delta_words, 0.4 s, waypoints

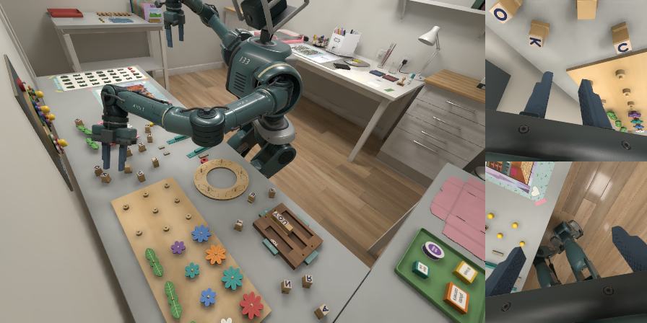R -278 316 1163, 0 100 1, 22 -1 98, 110. L -333 514 500, -3 86 -51, 100 1 -5, 34. Base. Camera 598, 9 66 74, 99 -13 0

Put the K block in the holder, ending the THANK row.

R right 0 L left 49 down 21 away 17 tipnear 1 cw 2 B500500500
